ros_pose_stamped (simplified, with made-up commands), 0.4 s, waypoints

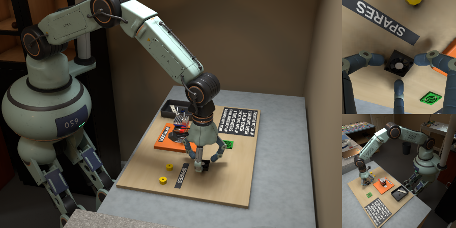R 599 59 27, -1 3 -100, -40 91 3, 54, tips 0 -35 136, 30 18 136, -30 17 136. Base. Camera 1110 -698 717, -56 67 -49, 78 63 -3
pose: {position: {x: 0.5992, y: 0.0585, z: 0.0275}, orientation: {x: 0.207, y: -0.978, z: -0.015, w: 0.004}}
gripper: {position: 0.0536}
thumb: {thumb_x: 0.0000, thumb_y: -0.0348, thumb_z: 0.1359}
index: {index_x: 0.0305, index_y: 0.0177, index_z: 0.1362}
middle: {middle_x: -0.0299, middle_y: 0.0170, middle_z: 0.1357}
base: {forward: 0.0000, left: 0.0000, turn_left: 0.000}

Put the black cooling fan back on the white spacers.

pose: {position: {x: 0.5992, y: 0.0585, z: 0.0176}, orientation: {x: 0.207, y: -0.978, z: -0.015, w: 0.004}}
gripper: {position: 0.0539}
thumb: {thumb_x: 0.0000, thumb_y: -0.0350, thumb_z: 0.1356}
index: {index_x: 0.0307, index_y: 0.0176, index_z: 0.1355}
middle: {middle_x: -0.0305, middle_y: 0.0176, middle_z: 0.1357}
base: {forward: -0.0001, left: 0.0000, turn_left: 0.000}
